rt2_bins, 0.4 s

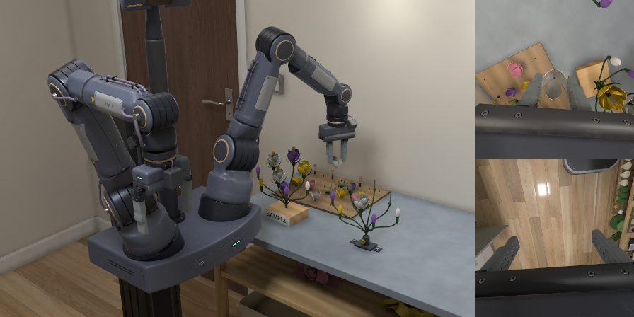R 358 -337 415, 0 0 -100, 0 100 0, 110. L 194 545 227, 0 0 -100, -49 -87 0, 37. Base. Camera 1239 -1062 973, -63 68 -36, 74 67 -4

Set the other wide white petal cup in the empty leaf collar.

0 128 128 128 128 128 128 0 185 85 144 128 128 128 171 128 128 128
